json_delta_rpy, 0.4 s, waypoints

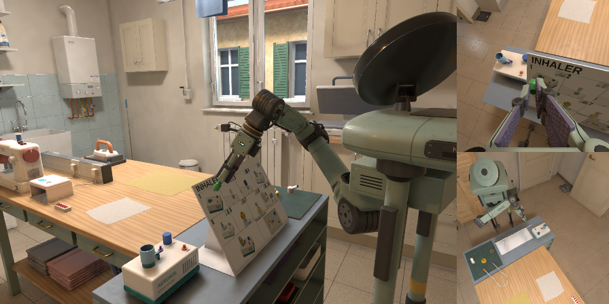R 533 260 1099, 39 36 -85, 54 -83 -11, 9. Base. Camera -123 808 1382, 73 -64 -24, -66 -75 -3

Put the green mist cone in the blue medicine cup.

{"arm": {"position": {"x": 19.1, "y": 146.9, "z": -32.8}, "rotation": {"roll": -6.5, "pitch": 9.6, "yaw": 4.0}, "grip": 0.00}, "base": {"forward": -0.1, "left": 0.1, "turn_left": 0.0}}
